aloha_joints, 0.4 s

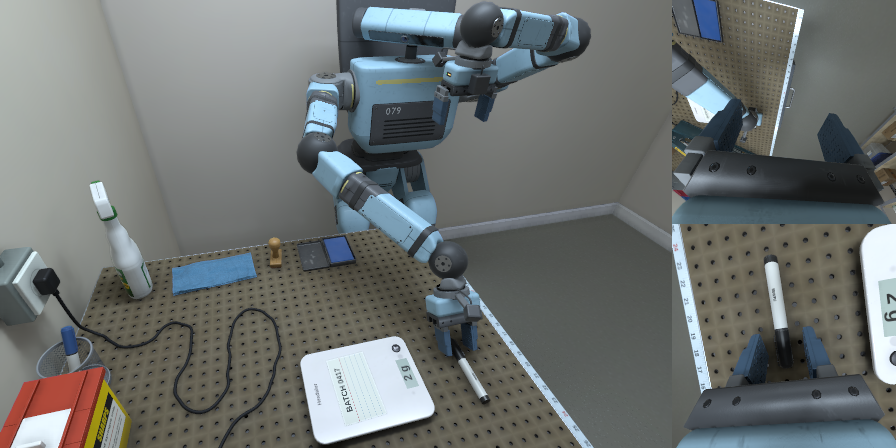R joints 87 18 -106 52 -107 48 46, 887 -203 30, 57 0 -82, 0 -100 0, 45. L joints 119 -1 -94 68 -61 97 -111, 573 -103 388, 0 0 -100, 0 100 0, 94. Torso joints 281. Camera 1247 -561 651, -78 21 -59, 25 97 2
[2.086, -0.010, -1.643, 1.185, -1.065, 1.693, -1.934, 1.00, 1.519, 0.321, -1.841, 0.916, -1.876, 0.838, 0.804, 0.48, 0.281]

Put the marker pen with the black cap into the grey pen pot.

[2.087, -0.011, -1.642, 1.182, -1.063, 1.695, -1.935, 1.00, 1.518, 0.318, -1.854, 0.913, -1.871, 0.829, 0.808, 0.48, 0.279]
